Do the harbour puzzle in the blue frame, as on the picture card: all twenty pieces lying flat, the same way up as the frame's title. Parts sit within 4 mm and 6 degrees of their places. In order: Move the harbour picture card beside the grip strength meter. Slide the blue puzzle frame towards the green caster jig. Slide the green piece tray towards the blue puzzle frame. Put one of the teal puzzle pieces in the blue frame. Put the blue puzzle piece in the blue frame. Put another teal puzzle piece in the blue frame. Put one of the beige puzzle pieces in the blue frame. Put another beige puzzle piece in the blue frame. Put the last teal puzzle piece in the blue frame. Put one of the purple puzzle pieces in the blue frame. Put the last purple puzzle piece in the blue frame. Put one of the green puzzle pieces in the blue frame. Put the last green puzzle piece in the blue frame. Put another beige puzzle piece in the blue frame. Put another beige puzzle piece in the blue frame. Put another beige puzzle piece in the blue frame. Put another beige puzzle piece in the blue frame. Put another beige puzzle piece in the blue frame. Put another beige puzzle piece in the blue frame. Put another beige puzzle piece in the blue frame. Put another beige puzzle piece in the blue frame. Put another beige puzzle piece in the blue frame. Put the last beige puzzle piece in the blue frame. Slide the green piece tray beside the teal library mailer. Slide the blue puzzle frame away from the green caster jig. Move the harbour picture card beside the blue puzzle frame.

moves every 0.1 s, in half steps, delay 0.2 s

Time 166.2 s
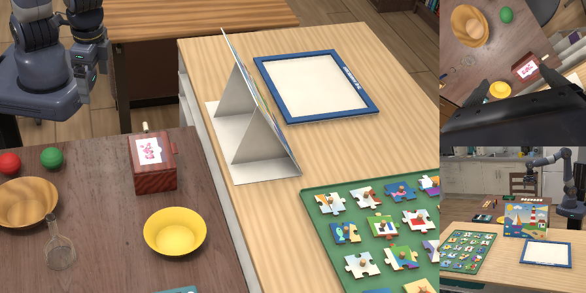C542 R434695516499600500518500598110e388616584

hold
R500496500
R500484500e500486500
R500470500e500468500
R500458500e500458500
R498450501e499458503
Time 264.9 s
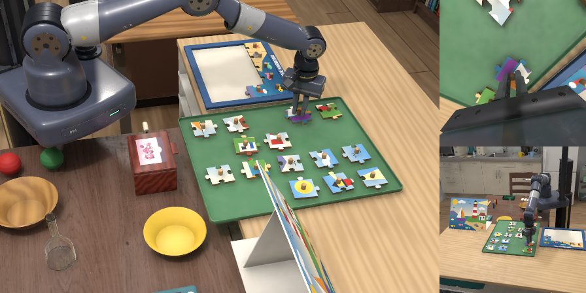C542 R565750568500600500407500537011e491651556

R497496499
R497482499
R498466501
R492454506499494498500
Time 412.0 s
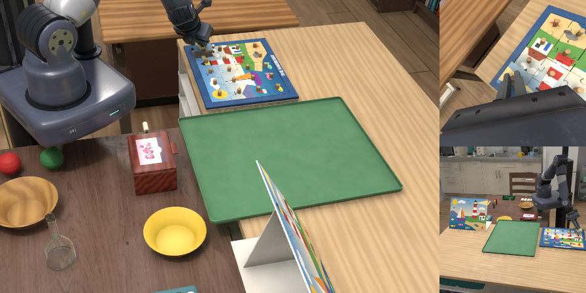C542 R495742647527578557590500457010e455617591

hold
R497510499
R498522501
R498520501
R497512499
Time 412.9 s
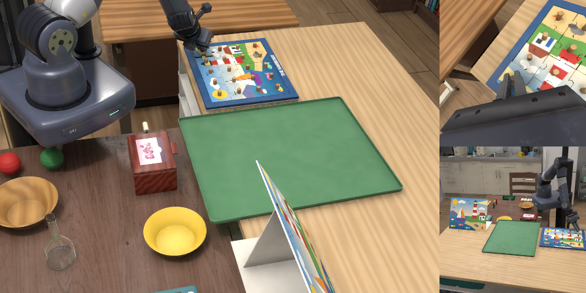C542 R495747647527578557590500457010e458621593

R499506498
hold
hold
R499504498498500501520
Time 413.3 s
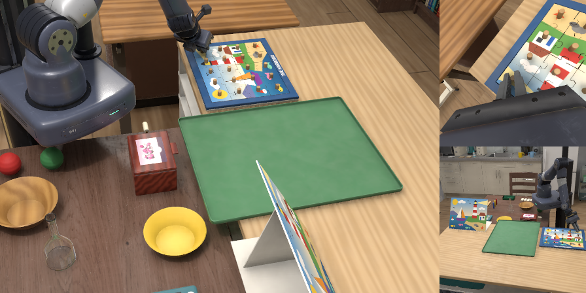C542 R495748647527577557590500457011e458622594

hold
hold
hold
hold
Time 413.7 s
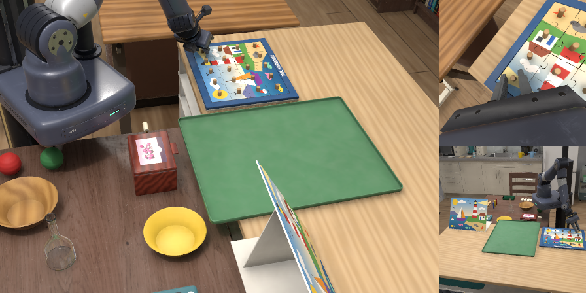C542 R495748647527578557590500457030e458623594

hold
R499490498
R499476498
R499460494500496500500
R499450487497490499500
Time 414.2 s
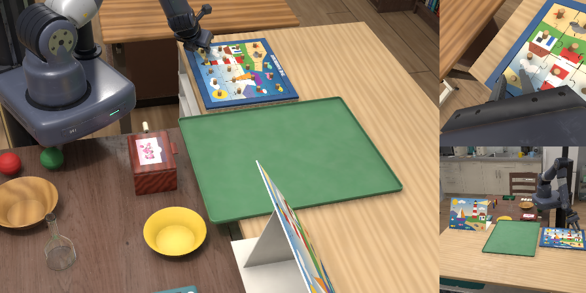C542 R495746647527578557590500457031e457621593

R499454478496482500500
R499468470493472503500
R500480456491464504500
R500488443486454502500
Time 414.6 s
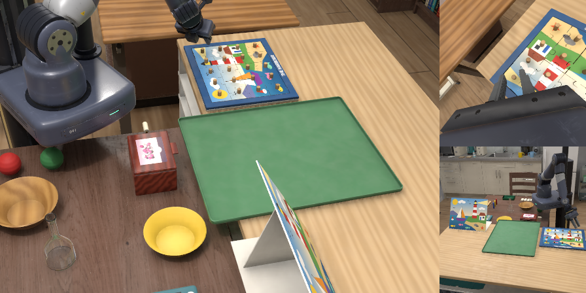C542 R495737643518580557595500470031e456613586

R500494432483446501500
R501496425482442499500
R504498421482440499500
R504500421481438497500
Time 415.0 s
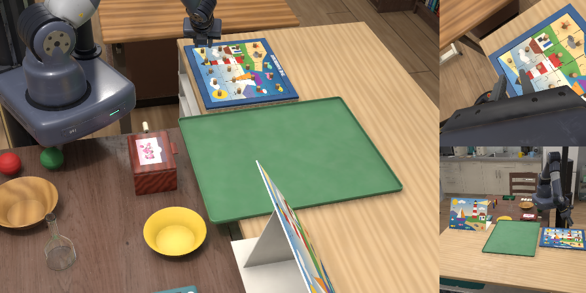C542 R495735629497586550600499508031e460611576

R504502421481438493500
R507502422482438490500
R509500422484438490500
R509502422484438490500
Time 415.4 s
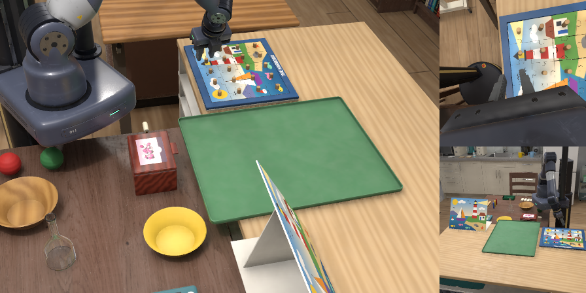C542 R497735611481593533586499551031e464611571

R509502422485438487500
R509502423489438485500
R512502424491438484500
R513504426493438484500
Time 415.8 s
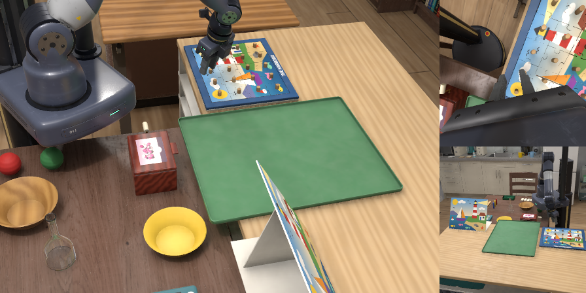C542 R499736594479597513553500585031e464610567

R512506424494438483500
R515508425495438480500
R514512430498442481500
R511516438500448485500
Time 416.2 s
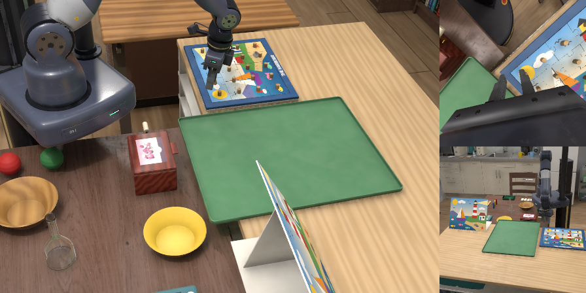C542 R502737579487599502515500599031e464609563

R510518449501458487500
R507520466500472491500
R504518480499484494500
R500510491500492496500
